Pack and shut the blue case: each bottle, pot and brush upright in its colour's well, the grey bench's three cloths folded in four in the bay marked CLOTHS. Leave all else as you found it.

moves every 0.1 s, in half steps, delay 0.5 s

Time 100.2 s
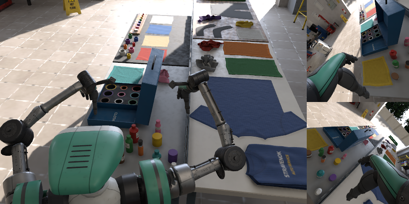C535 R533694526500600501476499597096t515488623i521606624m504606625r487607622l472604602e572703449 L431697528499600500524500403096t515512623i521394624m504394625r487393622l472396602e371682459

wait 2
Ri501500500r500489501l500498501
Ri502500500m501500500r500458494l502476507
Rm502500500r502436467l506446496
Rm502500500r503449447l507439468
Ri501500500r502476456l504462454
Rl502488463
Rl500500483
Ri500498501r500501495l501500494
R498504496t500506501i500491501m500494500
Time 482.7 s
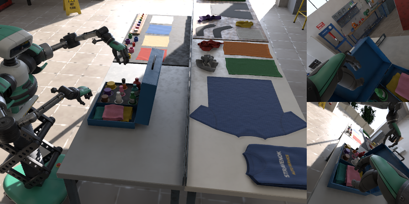C535 R400743602516595527531469590030t515524624i524569625m506569625r490540566l479539559e337712501 L453707654527595483420532550030t515476624i523431626m507430626r490460566l479461560e360704723

R488502475506506499500 L574470507497474488500
R491504476506506499500 L572484503498480492500
R491504476506504499500 L566498500500488496500e528484447
R492504477506504499500 L556506496500494496500e524490453
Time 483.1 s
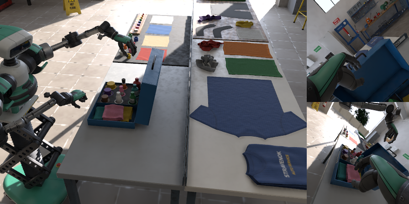C535 R395743593518593533535462586030t515524624i524569625m506569625r490540566l479539559e325713494 L466695657537592487414540531030t515476624i523431626m507430626r490460566l479461560e365699717

R492504477504506500500 L545510496501496497500e517492461
R492504479504506500500 L540512496501496497500e515494462
R492504479504504500500 L539512497501496497500
R494502483504504500500 L531506496
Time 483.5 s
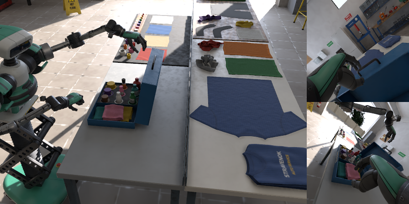C535 R393743588520591537539458582030t515524624i524569625m506569625r490540566l479539559e316713490 L481689659544589492412545515030t515476624i523431626m507430626r490460566l479461560e372696706

R495504489 L523508498500498500500
L513504498499498498500
R500500500502500499500 L504500500
hold
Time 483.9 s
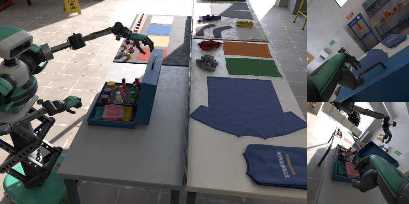C535 R391744583522589539542455579030t515524624i524569625m506569625r490540566l479539559e309714489 L491691658546589493412546513030t515476624i523431626m507430626r490460566l479461560e376694696

R500498500500500500500
hold
L500500500
L504506498
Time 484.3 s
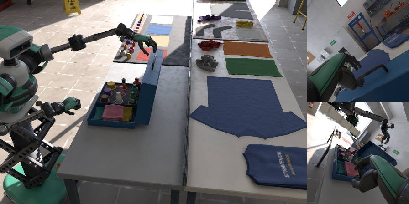C535 R391744581523588541543453577030t515524624i524569625m506569625r490540566l479539559e306713488 L496692657546588494412547511030t515476624i523431626m507430626r490460566l479461560e378693690

L507514497
L512522497
L514526496
L514524496
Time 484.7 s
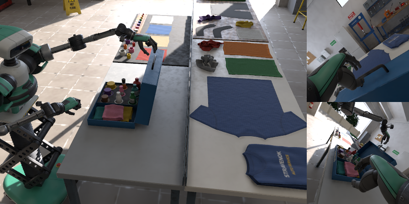C535 R391744581523588541543453577030t515524624i524569625m506569625r490540566l479539559e306713488 L496692657547588494413547511030t515476624i523431626m507430626r490460566l479461560e378693690

L512520497
L510518498
L507516497
L507514497
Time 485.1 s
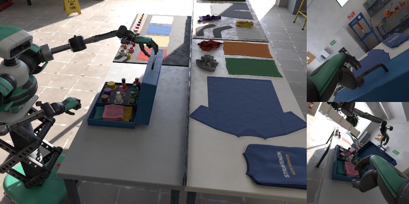C535 R391744581523588541543453577030t515524624i524569625m506569625r490540566l479539559e306713488 L498696657547588494412547511030t515476624i523431626m507430626r490460566l479461560e379694689

L508512498
L506512499
L505510497
hold
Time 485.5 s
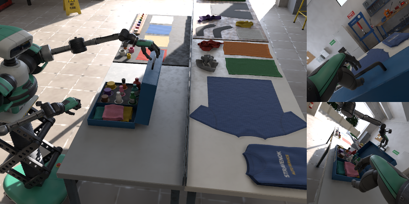C535 R391744581523588541543453577030t515524624i524569625m506569625r490540566l479539559e306713488 L500700656547588494412547511030t515476624i523431626m507430626r490460566l479461560e380696686

hold
hold
Lt500495500i500506500m500506500
hold
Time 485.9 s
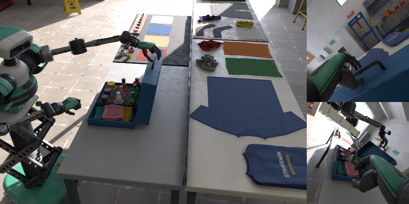C535 R391744581523588541543453577030t515524624i524569625m506569625r490540566l479539559e306713488 L502703656547588494412547511030t515476624i523431626m507430626r490460566l479461560e380697684

L500500500i500506500m500506500
Lt500496500i500506500m500506500
Lt500496500i500506500m500506500
Lt500496500i500506499m500506499
Lt500496500i500507499m500506499
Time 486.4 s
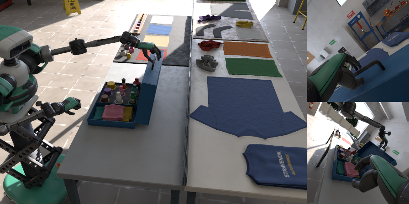C535 R391744581523588541543453577030t515524624i524569625m506569625r490540566l479539559e306713488 L502704655547588494413547511025t515473624i523434626m507433626r490460566l479461560e380697683

Lt500496500m500506500
Lt500496500i500504500m500505500
Lt500495500i500504500m500504500
Lt500495500i500499500
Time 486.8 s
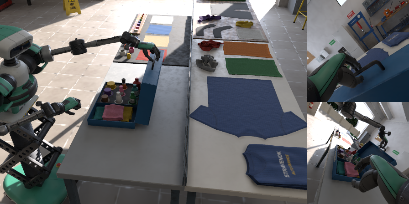C535 R391744581523588541543453577030t515524624i524569625m506569625r490540566l479539559e306713488 L502704655547588494413547511012t515468624i524441626m507441626r490460566l479461560e380697683

Lt500498500i500501500m500501500
Lt500494497i499504498m499503498r500500499l500500499
Lt501488495i498508497m499506497r500500497l500500498
Lt501484493i498509496m499508495l501500497
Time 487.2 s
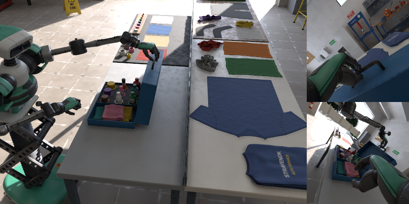C535 R391744581523588541543453577030t515524624i524569625m506569625r490540566l479539559e306713488 L502704655547588494413547511002t515464624i524446625m507448625r490460566l479461560e380697683

Lm500506497r500500497
Lr500500497l501499497
Lt501486495r500500497
Lr500500497l500500498
Lr500500497l500500498
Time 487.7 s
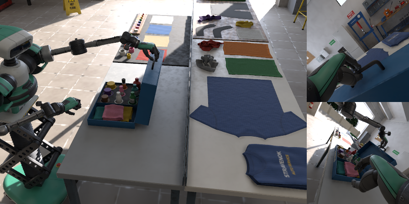C535 R391744581523588541543453577030t515524624i524569625m506569625r490540566l479539559e306713488 L502704655547588494412547511000t515461624i524448625m506450625r490460565l479461559e380697683

hold
Lr500499497l500499498
hold
L496492500
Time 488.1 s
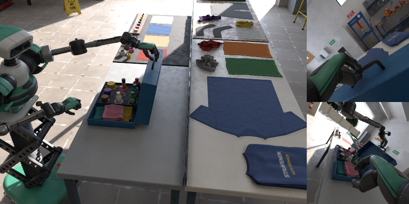C535 R391744581523588541543453577030t515524624i524569625m506569625r490540566l479539559e306713488 L503704655547588494412547511000t516460623i524449624m507451624r490460561l479460555e380697683

Lr499499499l500499499
hold
hold
L492492502501500497500r500498499l500499499
L487490502500500496500
